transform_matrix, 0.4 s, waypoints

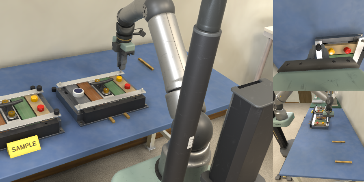R 647 -152 873, 0 0 -100, -100 0 0, 19. Base. Camera -492 622 1592, 68 -52 -52, -55 -83 11
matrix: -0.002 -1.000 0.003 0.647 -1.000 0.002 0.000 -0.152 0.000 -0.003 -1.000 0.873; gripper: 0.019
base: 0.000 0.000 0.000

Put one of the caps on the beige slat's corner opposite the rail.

matrix: -0.002 -1.000 0.003 0.648 -1.000 0.002 -0.001 -0.152 0.001 -0.003 -1.000 0.869; gripper: 0.008
